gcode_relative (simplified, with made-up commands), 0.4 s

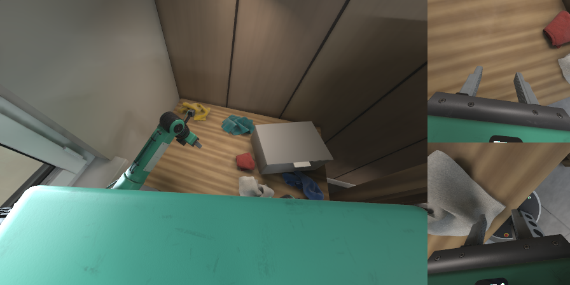R 200 -240 847, -1 0 -100, -83 -56 1, 45. L 498 119 977, 19 -29 -94, -62 -77 12, 58. Base. Head 3 58. Camera 120 5 1592, 53 3 -85, 5 -100 0

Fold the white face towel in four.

T1 G91 G1 X0.8 Y0.0 Z-0.4
T2 G91 G1 X0.5 Y-0.2 Z0.0 A0.0 B0.0 C0.0 S60.5
